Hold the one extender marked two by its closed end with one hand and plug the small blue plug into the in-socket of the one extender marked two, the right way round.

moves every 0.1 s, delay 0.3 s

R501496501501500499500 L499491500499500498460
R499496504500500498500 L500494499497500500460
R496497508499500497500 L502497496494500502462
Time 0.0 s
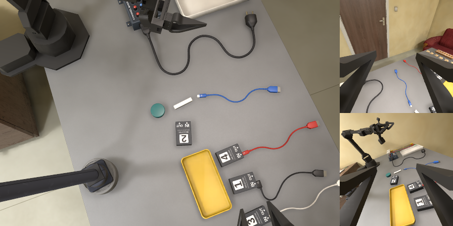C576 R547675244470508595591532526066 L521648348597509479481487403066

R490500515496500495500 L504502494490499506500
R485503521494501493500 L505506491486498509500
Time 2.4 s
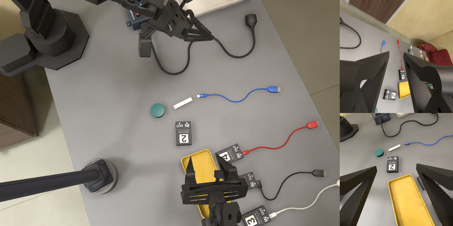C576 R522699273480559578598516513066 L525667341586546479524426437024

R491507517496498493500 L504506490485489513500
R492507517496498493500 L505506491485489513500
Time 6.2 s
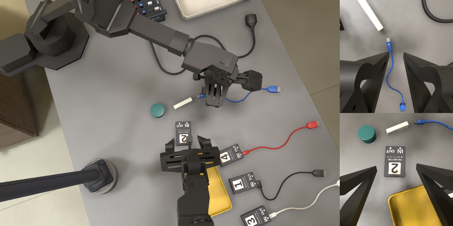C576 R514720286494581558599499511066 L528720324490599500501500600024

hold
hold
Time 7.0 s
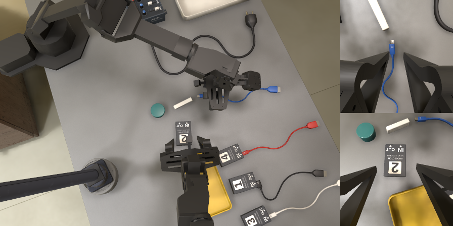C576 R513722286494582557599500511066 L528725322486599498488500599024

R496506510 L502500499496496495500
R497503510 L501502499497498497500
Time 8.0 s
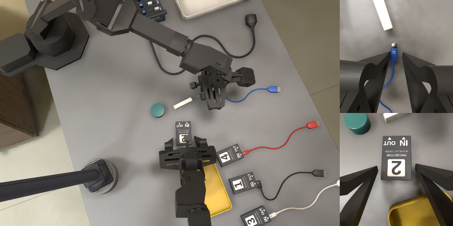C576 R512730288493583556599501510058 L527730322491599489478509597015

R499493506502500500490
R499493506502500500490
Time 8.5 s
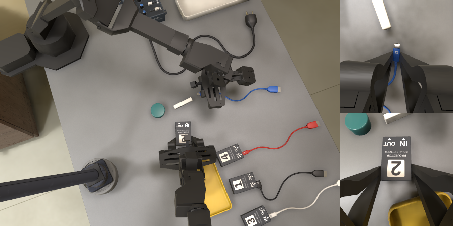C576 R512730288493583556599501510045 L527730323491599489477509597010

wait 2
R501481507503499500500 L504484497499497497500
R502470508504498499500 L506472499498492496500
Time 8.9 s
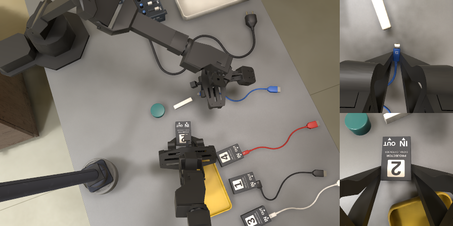C576 R512730288493583556599501510045 L527730323491599489477509597010

R504465509505497500500 L505469500498485497500
R506462511506497501500 L504468501497480497500
R508464512506497502500 L503470503497477497500
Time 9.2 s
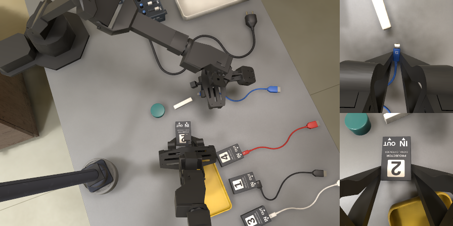C576 R512730288493583555599501510045 L527730323491599489476508597010

R509468512505496502500 L502474503497476498500
R510475512503495502500 L502475502497475498500
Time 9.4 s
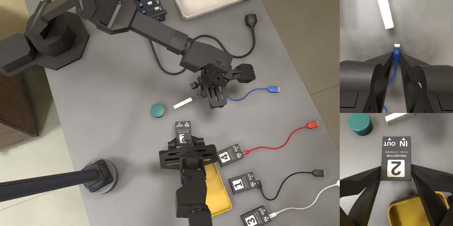C576 R513727288493583555599500513045 L527728322492599488468508594010

R511482512502494501500 L502475500497475498500
R513483513502493501500 L502475500497476498500
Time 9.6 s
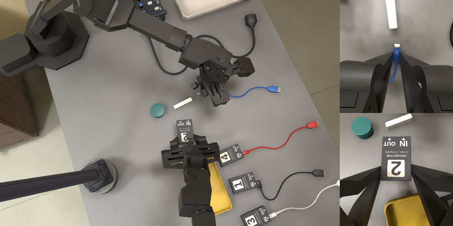C576 R514725288491583555599501516045 L527726323493599487455509589010

R514484514502493501500 L501475500497476498500
R516486515502492502500 L501475501497476498500
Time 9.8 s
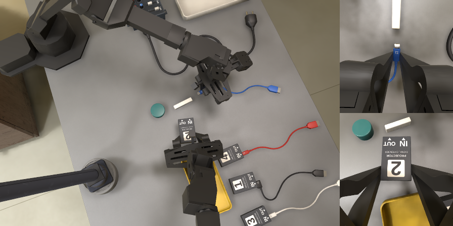C576 R515723289488583554598501520045 L527725323493599485442508581010

R518486517502491502500 L500476501497475498500
R520487518503490502500 L500476501496475498500
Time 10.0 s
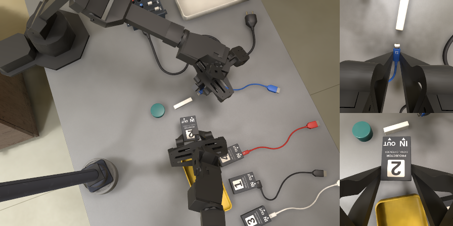C576 R517722290486583553597500525045 L526724323494599484432508573010

R522488519503490501500 L499477501496475498500
R522490520502489501500 L499477502497476498500
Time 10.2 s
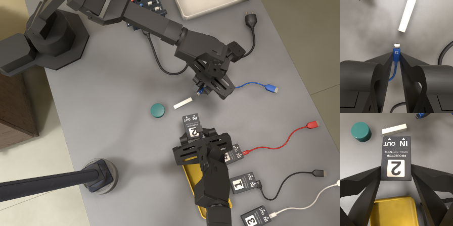C576 R519721292483584552595501530045 L526723323496598483422507562010

R521492521502489501500 L499477503497476498500
R518493521502489501500 L499477503497476498500
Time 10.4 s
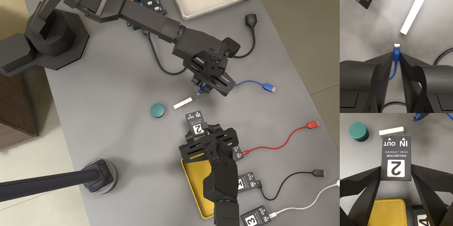C576 R523720294478583551593501538045 L525722324497598481412507547010

R515494521502490501500 L498478503497475498500
R509494519502492501500 L498479502497475498500
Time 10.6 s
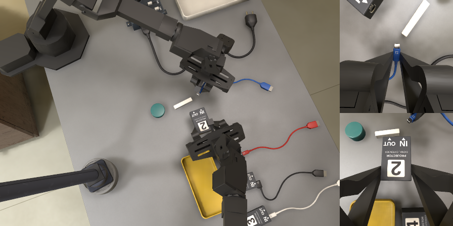C576 R526720296476583550591501542045 L524721324499598481407506537010

R504494516502494501500 L497480501498476498500
L497481500498477497500
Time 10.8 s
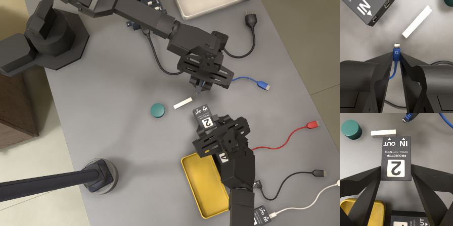C576 R529721299471583547587502550045 L523720324501598480402505521010

L496481500498477497500
L495482499497477498500
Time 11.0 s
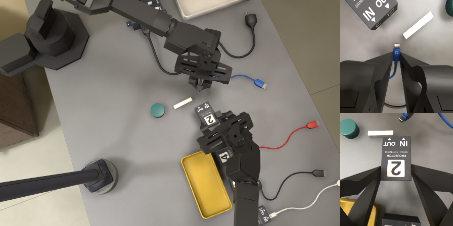C576 R530722301469583546585502552045 L523720325502598480401504510010

R501490507503500500500 L495483498497477498500
L496485497497477498500
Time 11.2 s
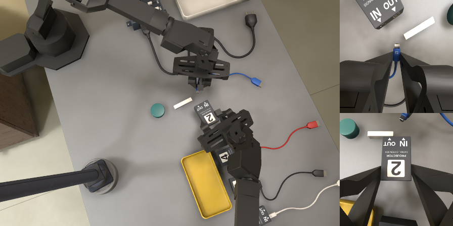C576 R530722302468583545584503554045 L522719325504598480400504495010

L498487496498477498500
L499492495498478499500
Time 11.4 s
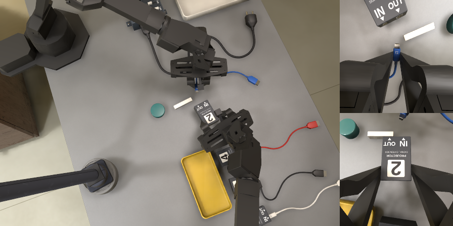C576 R530722302468583545584503554045 L521719325506598480402502482010

L500497495499480500500
L504494494498484499500
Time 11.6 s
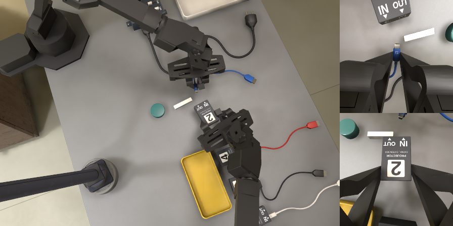C576 R530722302468583545584503554045 L520719325508598480405501468010

L507490494498488498500
L508490495
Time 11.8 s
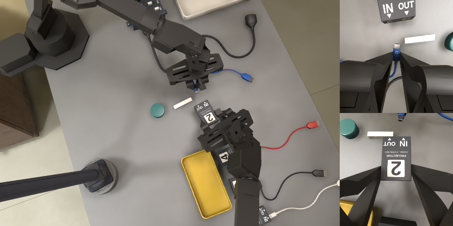C576 R530722302468583545584503554045 L519720325509598481410500456010

L507490496499497497500
hold
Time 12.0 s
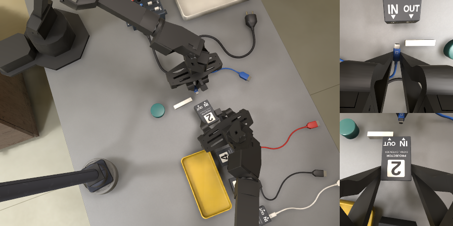C576 R530722302468583545584503554045 L520720324510598481415499447010

L506491497
hold
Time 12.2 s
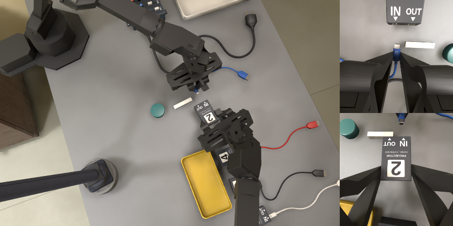C576 R530722302468583545584503554045 L520720324511598481417498444010

hold
L508492491499499498500
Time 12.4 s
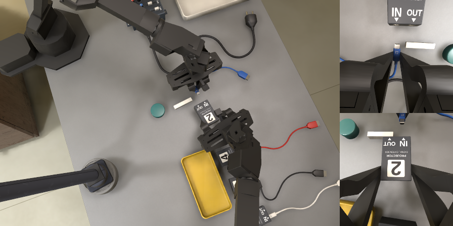C576 R530722302468583545584503554045 L520719324511598481417498444010

L510494486498498499500
L510495483498497500500
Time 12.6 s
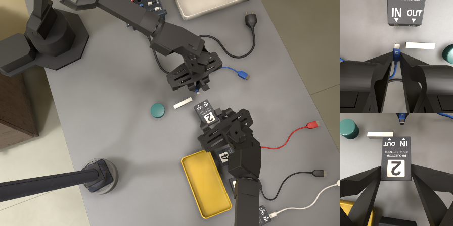C576 R530722302468583545584503554045 L520719324511598481417498444010

L510496484
L508494488
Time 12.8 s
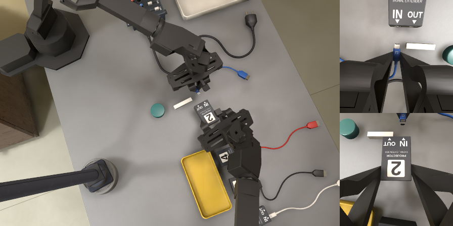C576 R530722302468583545584503554045 L521719323511598481418498443010

L507493492
hold
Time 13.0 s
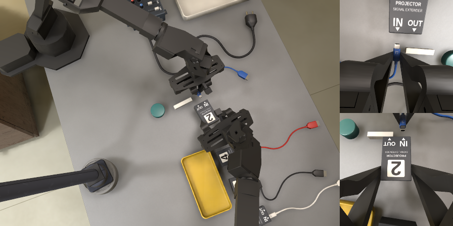C576 R530722302468583545584503554045 L522720321510598481419497442010

hold
hold
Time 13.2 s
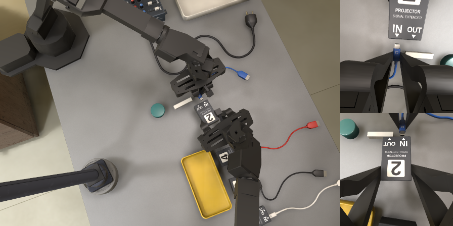C576 R530722302468583545584503554045 L522720319510598481419497441010

hold
L505492495
L506493494
L506493494
L506493493
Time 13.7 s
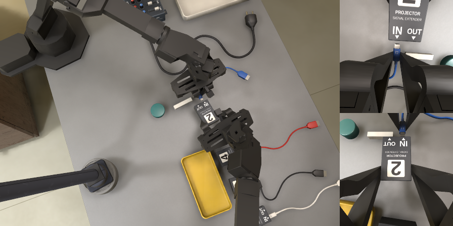C576 R530722302468583545584503554045 L523720319510598481419497441010

R496488507503499500500 L505492489499501497500
R492487508504499500500 L504490485498502497500
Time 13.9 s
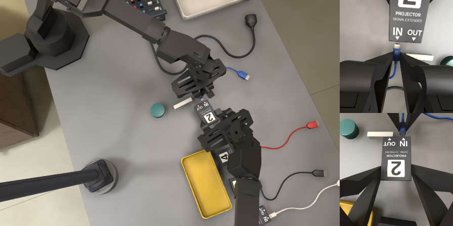C576 R530722302468583545584503554045 L523721319510598481419497441010

R491487509 L504490485
hold
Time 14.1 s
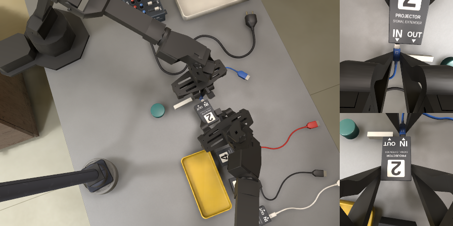C576 R530722302468583545584503554045 L523721318510598480419497441010

hold
L502490486
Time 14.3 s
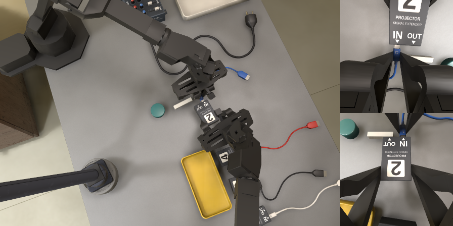C576 R530722302468583545584503554045 L523721318510598481419497441010

R490487509504498500500 L502490484
R485486510505498500500 L503489477497503496500
R480484512505497501500 L504487468496504495500
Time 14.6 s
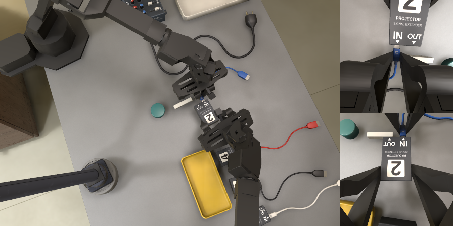C576 R530722302468583545584503554045 L524721318510598481419497441010

R474483513506496501500 L502486462495505494500
R467482515506495501500 L499484457494506494500
R460480516507494502500 L496482451493507493500
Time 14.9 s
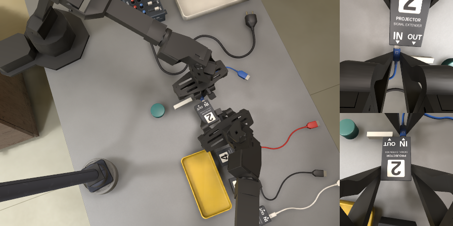C576 R530722302468583545584503554045 L524721318510598481419497441010

R455479517508493502500 L494481446492508493500
R454479517 L493481447
